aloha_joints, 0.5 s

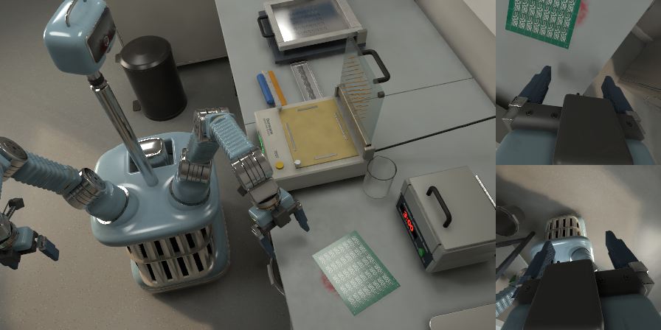R joints -22 10 2 69 -20 109 19, 425 -203 928, 0 0 -100, 0 -100 0, 94. L joints -11 12 -18 54 -26 87 11, 523 433 949, 37 24 -90, 43 -90 -6, 94. Torso joints 252. Camera 915 353 1830, -58 2 -81, 18 98 -10
[-0.198, 0.211, -0.309, 0.944, -0.456, 1.511, 0.189, 1.00, -0.379, 0.167, 0.038, 1.198, -0.344, 1.904, 0.325, 1.00, 0.252]

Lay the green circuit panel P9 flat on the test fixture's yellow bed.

[0.029, 0.352, -0.379, 0.758, -0.363, 1.239, 0.212, 1.00, -0.380, 0.167, 0.038, 1.198, -0.345, 1.905, 0.325, 1.00, 0.252]
